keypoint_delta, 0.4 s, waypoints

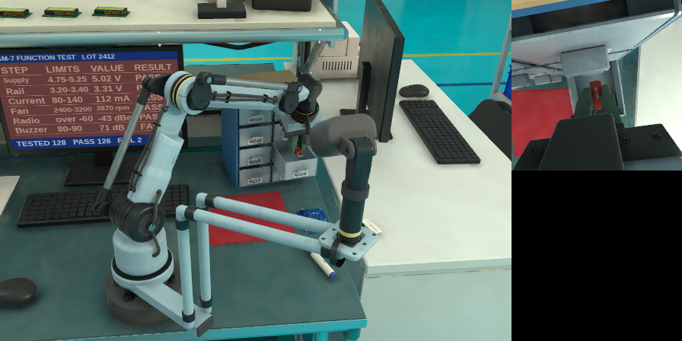R 116 685 1241, -5 92 39, 95 -7 29, 17. Camera 827, 1 52 85, 100 -2 0

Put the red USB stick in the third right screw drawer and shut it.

R499546504516499506484501496
